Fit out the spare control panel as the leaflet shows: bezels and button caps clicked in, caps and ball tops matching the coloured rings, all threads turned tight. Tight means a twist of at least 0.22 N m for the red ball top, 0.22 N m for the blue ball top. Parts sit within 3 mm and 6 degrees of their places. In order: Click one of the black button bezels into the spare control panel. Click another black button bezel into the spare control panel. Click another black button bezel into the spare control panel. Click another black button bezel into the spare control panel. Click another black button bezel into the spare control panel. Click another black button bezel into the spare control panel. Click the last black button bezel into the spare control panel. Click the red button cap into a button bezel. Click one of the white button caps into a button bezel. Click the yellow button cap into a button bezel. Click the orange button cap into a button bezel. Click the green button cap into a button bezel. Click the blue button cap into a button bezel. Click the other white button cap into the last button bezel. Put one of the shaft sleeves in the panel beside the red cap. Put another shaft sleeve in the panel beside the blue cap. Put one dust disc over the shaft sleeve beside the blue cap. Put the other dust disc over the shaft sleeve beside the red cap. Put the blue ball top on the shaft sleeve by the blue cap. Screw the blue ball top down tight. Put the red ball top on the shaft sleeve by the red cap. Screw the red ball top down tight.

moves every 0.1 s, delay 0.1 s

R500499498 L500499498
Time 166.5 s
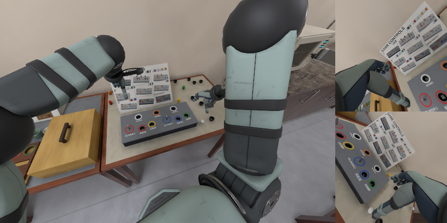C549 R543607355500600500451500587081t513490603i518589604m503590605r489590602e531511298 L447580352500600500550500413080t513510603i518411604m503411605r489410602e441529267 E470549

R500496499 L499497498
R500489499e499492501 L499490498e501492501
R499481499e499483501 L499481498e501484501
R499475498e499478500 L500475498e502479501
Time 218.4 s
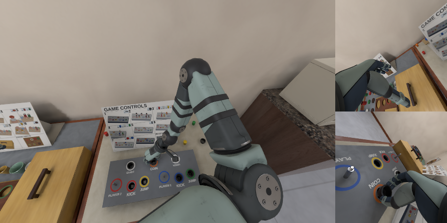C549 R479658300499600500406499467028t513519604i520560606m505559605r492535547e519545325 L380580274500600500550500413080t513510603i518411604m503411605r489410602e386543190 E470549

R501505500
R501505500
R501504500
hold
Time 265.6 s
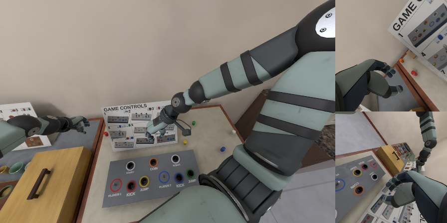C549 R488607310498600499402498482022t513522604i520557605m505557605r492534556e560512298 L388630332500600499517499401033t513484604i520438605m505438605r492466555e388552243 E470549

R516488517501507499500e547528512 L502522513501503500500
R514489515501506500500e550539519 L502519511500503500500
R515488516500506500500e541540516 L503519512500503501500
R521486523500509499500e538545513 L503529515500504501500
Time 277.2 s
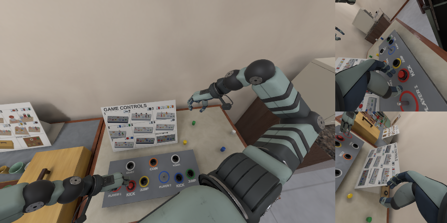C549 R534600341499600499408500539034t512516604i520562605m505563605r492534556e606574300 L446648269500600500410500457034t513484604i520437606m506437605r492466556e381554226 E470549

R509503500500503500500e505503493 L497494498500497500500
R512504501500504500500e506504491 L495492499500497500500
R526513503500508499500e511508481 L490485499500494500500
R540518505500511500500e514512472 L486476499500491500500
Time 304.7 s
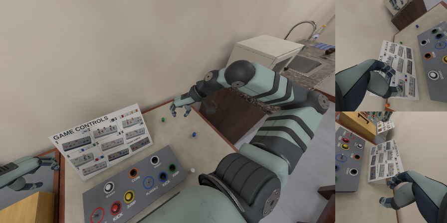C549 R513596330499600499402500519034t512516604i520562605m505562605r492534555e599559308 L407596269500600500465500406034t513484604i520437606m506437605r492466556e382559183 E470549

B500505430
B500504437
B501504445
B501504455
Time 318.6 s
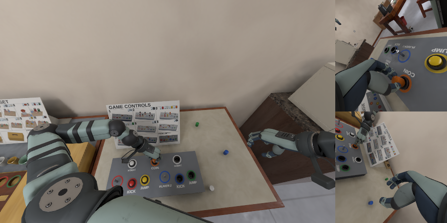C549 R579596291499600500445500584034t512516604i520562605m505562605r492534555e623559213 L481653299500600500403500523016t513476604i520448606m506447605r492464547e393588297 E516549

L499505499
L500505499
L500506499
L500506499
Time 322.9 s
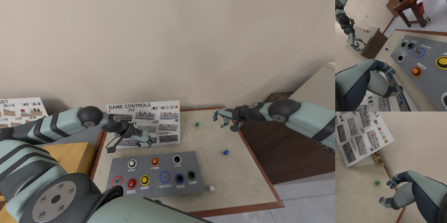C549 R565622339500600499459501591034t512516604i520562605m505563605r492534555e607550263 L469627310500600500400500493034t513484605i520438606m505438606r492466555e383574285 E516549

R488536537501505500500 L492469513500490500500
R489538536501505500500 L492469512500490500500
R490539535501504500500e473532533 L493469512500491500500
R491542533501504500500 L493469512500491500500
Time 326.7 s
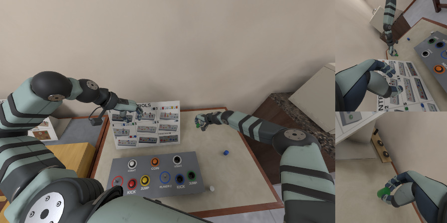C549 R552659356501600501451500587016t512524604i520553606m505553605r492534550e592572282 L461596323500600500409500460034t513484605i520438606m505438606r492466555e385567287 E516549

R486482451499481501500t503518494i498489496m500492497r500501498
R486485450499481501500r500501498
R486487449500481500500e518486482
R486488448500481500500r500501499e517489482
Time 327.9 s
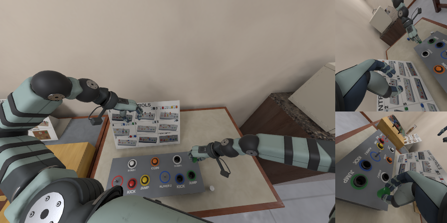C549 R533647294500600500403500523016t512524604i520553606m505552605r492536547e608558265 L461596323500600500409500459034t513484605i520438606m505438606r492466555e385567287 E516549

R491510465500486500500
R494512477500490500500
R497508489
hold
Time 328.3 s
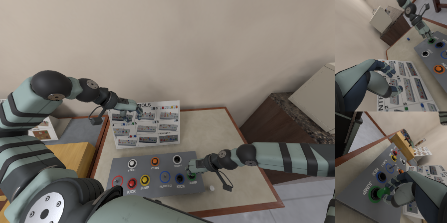C549 R530651283500600500400500508016t512524604i520553606m505552605r492536547e608560266 L461596323500600500409500459034t513484605i520438606m505438606r492466555e385567288 E516549

hold
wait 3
R500500500
hold
hold
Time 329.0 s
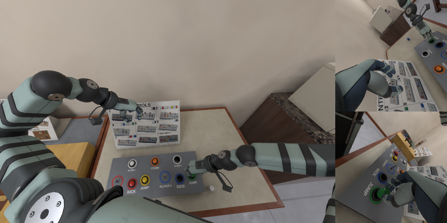C549 R530652283500600500400500508016t512524604i520553605m505552605r492536547e608560267 L461596323500600500409500459034t513484605i520438606m505438606r492466555e385567287 E516549

hold
R500501499
R501502499
R501504499
R501505499
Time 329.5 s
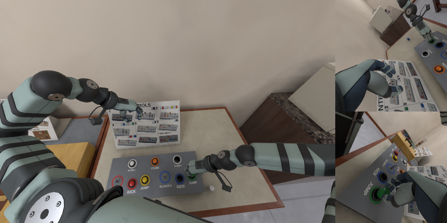C549 R530653283500600500400500508016t512524604i520553605m505552605r492536547e607561267 L461596323500600500409500459034t513484605i520438606m505438606r492466555e385567287 E516549

R500505499
R500505499
R500505498
R501506498
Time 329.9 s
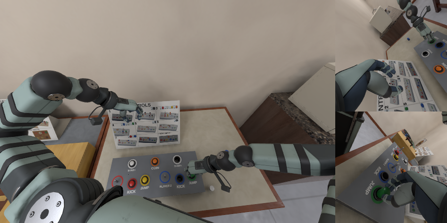C549 R530655283500600500400500508016t512524604i520553606m505552605r492536547e607563268 L461596323500600500409500459034t513484605i520438606m505438606r492466555e385567287 E516549

R501506499
R500505499
R500505499
R500505499
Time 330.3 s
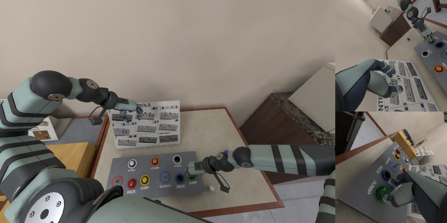C549 R530658283500600500400500508016t512524604i520553606m505552605r492536547e607565269 L461596323500600500409500459034t513484605i520438606m505438606r492466555e385567287 E516549

R501504499
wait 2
Rm500493497r500501499
R500500499t502508498i499495499m500497499
Rt500499500i500501500m499500500r500499500
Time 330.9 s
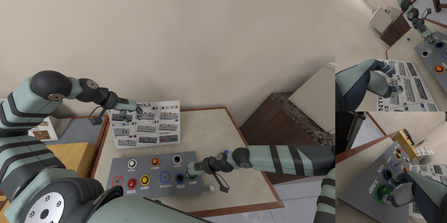C549 R530659283500600500400500508016t512524604i520553606m505553605r492536547e607566269 L461596323500600500409500459034t513484605i520438606m505438606r492466555e385567287 E516549

Rm500501500r500499501
R501500498
R501498498t500500499i500501500m500501500
R501495498t500499500i500502500m500502500
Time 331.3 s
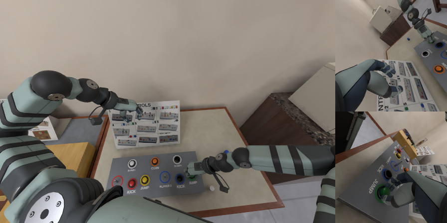C549 R530659283500600500400500508020t512522604i521554606m505554605r492535548e607566269 L461596323500600500409500459034t513484605i520438606m505438606r492466555e385567287 E516549

R500492499t500495500i500506500m500506500r500500501e502497497
R502491499t500493500i499508499m500508499r500499504 Le500497499
R511494498t500495500i499506500m500506500r500498505
R519499498t500498500r500499505
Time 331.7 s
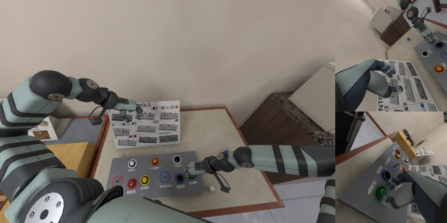C549 R531656283500600500400500508031t512517604i520561605m505560605r492535550e609564266 L461596323500600500409500460034t513484605i520438606m505438606r492466555e385566287 E516549

R515505498r500500504 L501500498
R507509499
R502510499r500500502
R501509499
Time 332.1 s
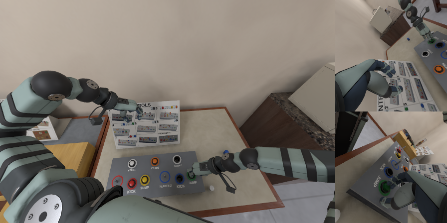C549 R535658283499600500400499508034t512516604i520562606m505562605r492534555e610565264 L461596323500600500409500460034t513484605i520438606m505438606r492466555e385566287 E516549

R502508499
Ri500501500
Rm501502501
hold
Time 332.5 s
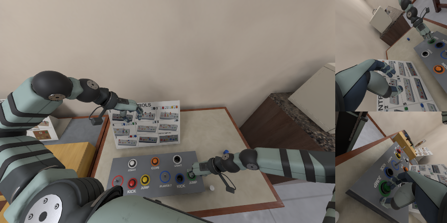C549 R535658283498600500400498508032t512516604i520561605m505561604r492534555e611565264 L462596324500600500409500459034t513484605i520438606m505438606r492466555e385567288 E516549

Ri500502501m501503501
hold
R503506499i500503501m501504501
R503500499m500504502
R505493501499502498500i500504501m500504502
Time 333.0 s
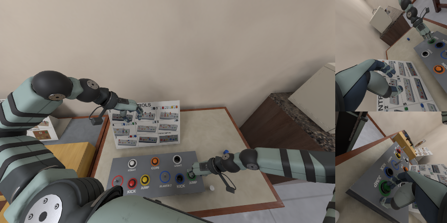C549 R536658283499600500400499508034t512516604i520563605m506563605r492534555e611565264 L461596324500600500409500459034t513484605i520438606m505438606r492466555e385567287 E516549

R517487509500508498500i500502501
R532484518500514499500i500499500m500499500
R541489523500518500500m500498499e518496467
R544496525500519500500e515503471
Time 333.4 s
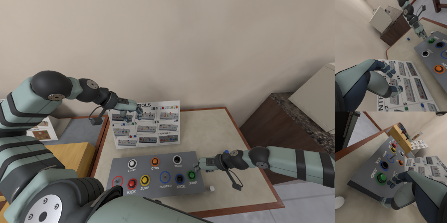C549 R547653289500600499403500525035t512516604i520563606m506564606r492534555e616561254 L461596323500600500409500460034t513484605i520438606m505438606r492466555e385566287 E516549

R544502526500519500500
R544504527500518499500
R543506527500518499500
R543507526500518500500
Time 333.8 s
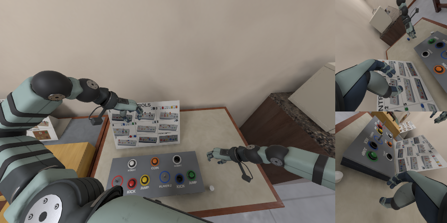C549 R566655301500600499414500550034t512516604i520563605m506563605r492534555e620563246 L461596323500600500409500459034t513484605i520438606m505438606r492466555e385566287 E516549

R542510525501519500500
R541511524501518500500
R539515523500518500500
R535517521500517499500
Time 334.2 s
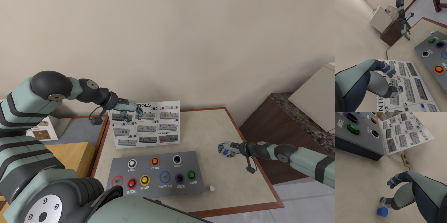C549 R582659310499600499428500569034t512516604i520563605m506563605r492534555e621566244 L461596323500600500409500460034t513484605i520438606m505438606r492466555e385567287 E516549

R525518515500513499500
R515516508501509500500
R507510503501505500500
R502503500
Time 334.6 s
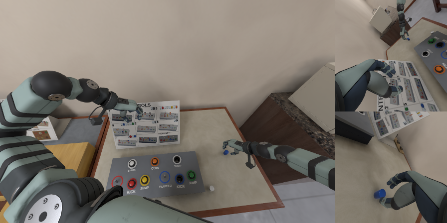C549 R592666316500600499441500581034t512516604i520563605m506563605r492534555e620570247 L461596323500600500409500460034t513484605i520438606m505438606r492466555e385566287 E516549

hold
hold
R499500499
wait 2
R499500499
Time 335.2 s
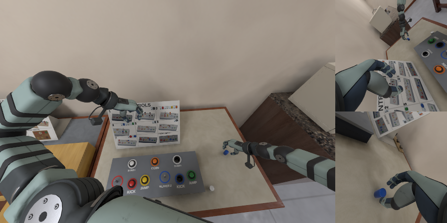C549 R591667316500600500441500581034t512516604i520563605m506563605r492534555e620571247 L461596323500600500409500459034t513484605i520438606m505438606r492466555e385566287 E516549

hold
R499499499
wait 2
R500505499t500503500i500496500m500496500
R499510499t500504500i500495500m500495500
R499511499t500504500i500495500m500495500
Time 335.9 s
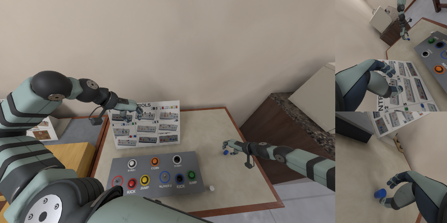C549 R591668316500600500441500581031t512517604i520561605m506561605r492534555e620572248 L461596323500600500409500460034t513484605i520438606m505438606r492466555e385567287 E516549

R500508499t500504500i500494500m500495500
R500504499t500504500i500494500m500495500
Rt500504500i500494500m500495500e500504500
Rt500504500i500494500m500495500
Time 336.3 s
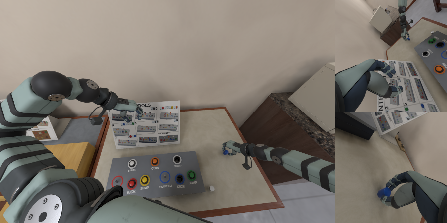C549 R591671316500600500441500581020t512522604i520554606m506555605r492534555e620573249 L461596323500600500409500460034t513484605i520438606m505438606r492466555e385567287 E516549

Rt501500500i500499500m500499500
Rt501507498i499496498m500497498r500500499
Rt501515496i499494498m499494497r500500497
Rt502520494i498491497m499492496
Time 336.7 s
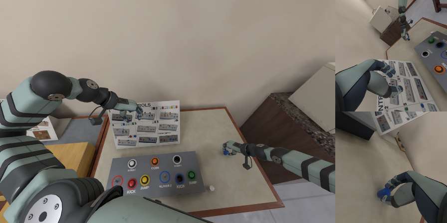C549 R591671316500600500441500581019t513521605i520552606m506553606r492534555e620573248 L461596323500600500409500459034t513484605i520438606m505438606r492466555e385566287 E516549

hold
Ri498490496m500491496r500500498
Rm500491497r500500498
Rt501518494i499490497r500500498
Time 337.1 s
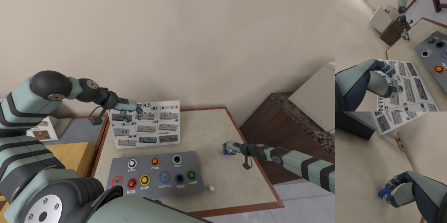C549 R591671316500600500441500581016t513524604i520552605m505553605r492534552e620573248 L461596323500600500409500460034t513484605i520438606m505438606r492466555e385566287 E516549

R500499499r500500498
hold
Rr500500498
R500499499
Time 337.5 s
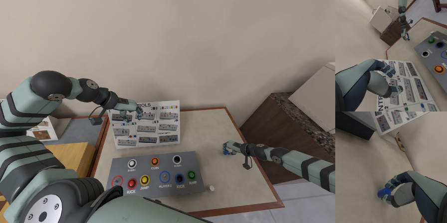C549 R591671316500600500441500581016t512524604i521552606m505553605r492534550e620573248 L461596323500600500409500460034t513484605i520438606m505438606r492466555e385566287 E516549

hold
R498493498500499500500r500501499
R495484497500497500500
R485475492500494500500
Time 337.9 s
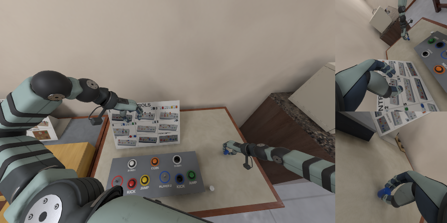C549 R590668316500600500440500580016t512524604i521552606m505553605r492535548e620572247 L461596323500600500409500459034t513484605i520438606m505438606r492466555e385566287 E516549

R470471484500491500500
R459472478500489500500r500501499
R454477476500488500500
R452481476500487500500e499492501
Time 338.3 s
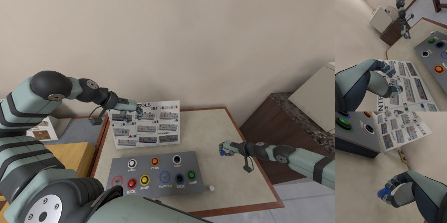C549 R577658309500600500430500572016t512524604i521552606m505553605r492535547e621566245 L461596323500600500409500460034t513484605i520438606m505438606r492466555e385566287 E516549

R452484475500487500500
R451486475499488500500
R451488475499488500500
R450490474500488500500
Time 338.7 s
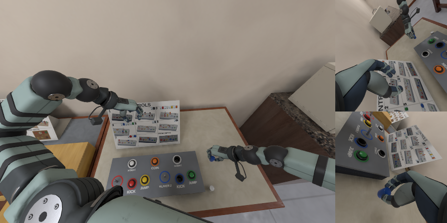C549 R556651300500600500418500558016t512524604i521552606m505553605r492536547e619563247 L461596323500600500409500459034t513484605i520438606m505438606r492466555e385566287 E516549

R450491474500488500500
R450493474500488501500
R450495474500488501500e478500535
R451498474500488501500e473503538
